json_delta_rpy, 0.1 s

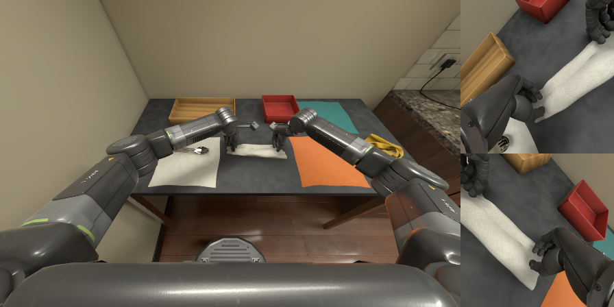R 540 -226 18, -24 0 -97, 96 17 -23, 16, tips 15 31 124, 21 61 125, 4 62 125, -13 63 122, -27 65 109. L 539 -19 19, -24 0 -97, -96 17 24, 15, tips 15 -31 124, 21 -61 125, 4 -61 125, -13 -63 122, -28 -65 109. Base. Head 0 53. Camera 68 -1 592, 60 0 -80, 0 -100 0

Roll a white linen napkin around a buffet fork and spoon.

{"right": {"grip": 0.19, "index": {"index_x": -0.1, "index_y": 1.0, "index_z": 0.3}}, "left": {"grip": 0.18, "index": {"index_x": -0.7, "index_y": -1.2, "index_z": -0.1}}}
